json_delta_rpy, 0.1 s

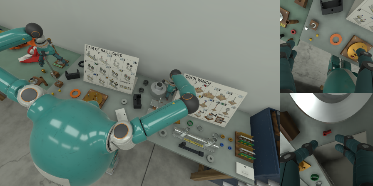R 535 -389 65, 0 -9 -100, 96 -27 3, 36, tips 0 -27 146, 12 26 147, -12 27 147. L 309 381 266, 1 0 -100, 42 -91 0, 126, tips 0 75 145, 12 -74 147, -12 -74 147. Base. Camera -124 -316 954, 54 13 -83, 36 -93 9

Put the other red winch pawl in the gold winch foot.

{"right": {"position": {"x": 1.1, "y": -1.7, "z": -3.2}}}
